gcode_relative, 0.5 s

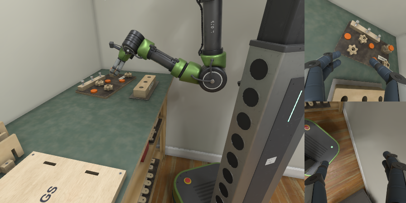R 196 -210 768, 38 -11 -92, 69 -63 36, 126, tips 0 -75 146, 12 74 147, -12 74 147. L 391 498 979, 48 43 -76, 86 -39 32, 68, tips 0 43 145, 12 -42 146, -12 -42 146. Base. Camera -505 572 1241, 85 -26 -47, -29 -96 0

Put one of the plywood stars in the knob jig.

T2 G91 G1 X44.8 Y36.0 Z-8.8 A-11.9 B11.6 C2.1 S68.2
